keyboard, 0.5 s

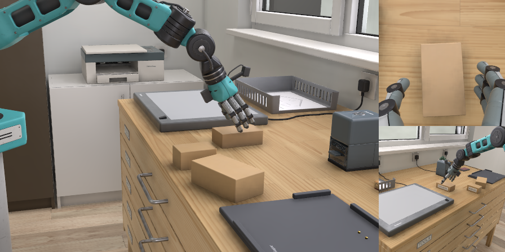R 126 335 1286, 44 89 14, 35 -3 -94, 91, tips 0 -53 123, 19 54 124, 0 53 124, -19 53 124. Camera 402, 0 27 96, 100 0 0

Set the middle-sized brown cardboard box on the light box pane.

> d1 f34 w1 x6 thumb 0 -1 0 index 0 -2 0 middle 0 -1 1 ring 0 -1 1
